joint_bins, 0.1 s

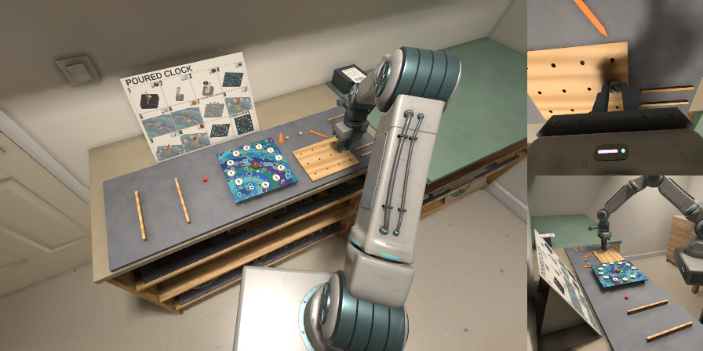R joints 11 47 3 87 -3 47 -37, 632 -96 39, -1 0 -100, 48 -87 -1, 22. Torso joints 544. Base. Camera -3 155 696, 59 4 -80, 7 -100 0

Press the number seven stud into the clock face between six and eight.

128 123 128 129 128 132 128 38 128 128 128 128
